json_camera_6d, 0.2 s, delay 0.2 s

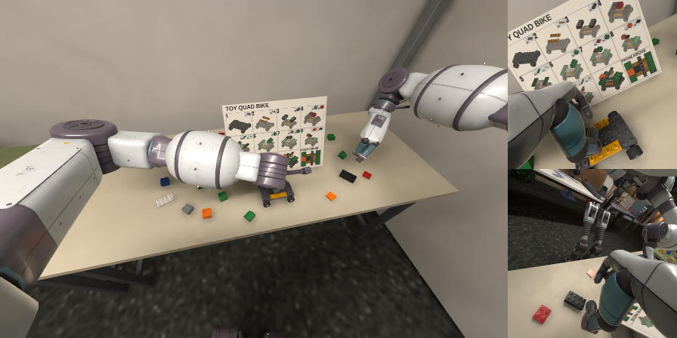R 417 -55 663, 1 63 78, -62 61 -49, 26, tips 24 26 133, 25 90 135, 9 55 93. L 76 55 677, 15 63 76, 19 74 -65, 11, tips 25 -36 134, 27 -80 136, 9 -55 86. Base. Head 6 51. Camera 606, 0 -63 -77
{"right": {"position": [0.417, -0.055, 0.663], "rotation": [0.782, 0.479, -0.399, -0.623, 0.610, -0.489], "gripper": 0.026, "thumb": [0.024, 0.026, 0.133], "index": [0.025, 0.090, 0.135], "middle": [0.009, 0.055, 0.093]}, "left": {"position": [0.076, 0.055, 0.677], "rotation": [0.970, -0.243, 0.007, 0.189, 0.736, -0.650], "gripper": 0.011, "thumb": [0.025, -0.036, 0.134], "index": [0.027, -0.080, 0.136], "middle": [0.009, -0.055, 0.086]}, "base": [0.000, 0.000, 0.000], "head": [0.109, 0.885]}

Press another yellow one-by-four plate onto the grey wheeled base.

{"right": {"position": [0.418, -0.055, 0.663], "rotation": [0.782, 0.479, -0.399, -0.623, 0.610, -0.490], "gripper": 0.026, "thumb": [0.024, 0.026, 0.133], "index": [0.025, 0.090, 0.135], "middle": [0.008, 0.054, 0.093]}, "left": {"position": [0.076, 0.047, 0.680], "rotation": [0.979, -0.193, 0.061, 0.194, 0.805, -0.560], "gripper": 0.010, "thumb": [0.024, -0.036, 0.133], "index": [0.027, -0.080, 0.136], "middle": [0.009, -0.054, 0.092]}, "base": [0.000, 0.000, 0.000], "head": [0.109, 0.885]}
